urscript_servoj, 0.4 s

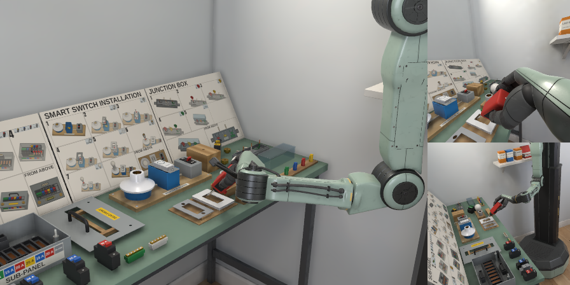R joints -12 -11 107 -73 -93 129, 459 -168 936, 52 -55 -65, -41 -83 38, 35, tips 18 26 148, 31 80 150, 8 82 149, -13 51 68. Torso joints 721. Base. Camera 292 1089 1518, 16 -92 -35, -98 -17 2
servoj([-0.2079, -0.1956, 1.8656, -1.2825, -1.6240, 2.2434])
rq_move(177)
set_thumb([0.018, 0.026, 0.148])
set_index([0.031, 0.080, 0.150])
set_middle([0.008, 0.082, 0.149])
set_ring([-0.013, 0.051, 0.068])
set_torso([0.721])
set_base([0.000, 0.000, 0.0000])

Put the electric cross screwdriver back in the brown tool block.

servoj([-0.1353, -0.1502, 1.7940, -1.2826, -1.5461, 2.2532])
rq_move(210)
set_thumb([0.024, 0.072, 0.131])
set_index([0.028, 0.060, 0.142])
set_middle([0.007, 0.063, 0.141])
set_ring([-0.013, 0.050, 0.068])
set_base([0.000, 0.000, 0.0007])
